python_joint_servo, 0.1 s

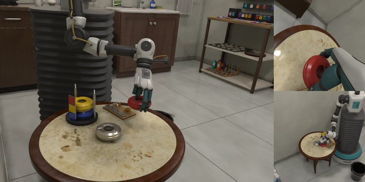R joints 6 15 88 -16 -90 70, 366 -413 615, -23 7 -97, 26 -96 -13, 91, tips 15 -7 124, 24 99 125, 6 99 126, -10 43 56, -22 42 51. Torso joints 264. Base. Camera 374 -1310 1030, -3 92 -38, 100 6 6
arm.servo_j([0.100, 0.261, 1.540, -0.285, -1.564, 1.230])
arm.gripper.move(0.091)
arm.move_thumb(0.015, -0.007, 0.124)
arm.move_index(0.024, 0.099, 0.125)
arm.move_middle(0.006, 0.099, 0.126)
arm.move_ring(-0.010, 0.043, 0.056)
arm.move_little(-0.022, 0.042, 0.051)
torso.move(0.264)
base.move(0.000, 0.000, 0.000)

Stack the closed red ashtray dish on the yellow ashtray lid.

arm.servo_j([-0.057, 0.326, 1.805, -0.223, -1.686, 1.243])
arm.gripper.move(0.077)
arm.move_thumb(0.016, 0.016, 0.127)
arm.move_index(0.023, 0.087, 0.127)
arm.move_middle(0.006, 0.090, 0.126)
arm.move_little(-0.021, 0.042, 0.051)
